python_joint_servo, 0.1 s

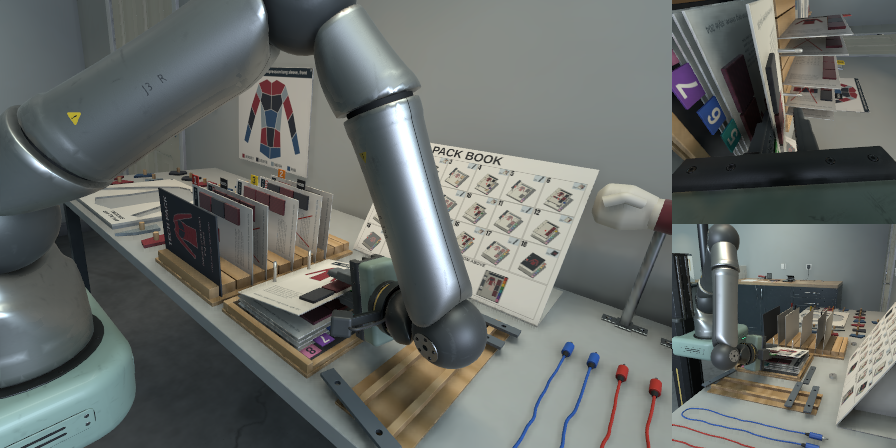R joints 40 47 -12 109 58 97 -78, 412 -157 71, 26 94 -23, 0 24 97, 21. Torso joints 503. Camera 12 -493 349, 71 62 -33, 68 -73 8
arm.servo_j([0.697, 0.827, -0.204, 1.911, 1.020, 1.685, -1.360])
arm.gripper.move(0.021)
torso.move(0.503)

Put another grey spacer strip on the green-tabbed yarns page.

arm.gripper.move(0.042)
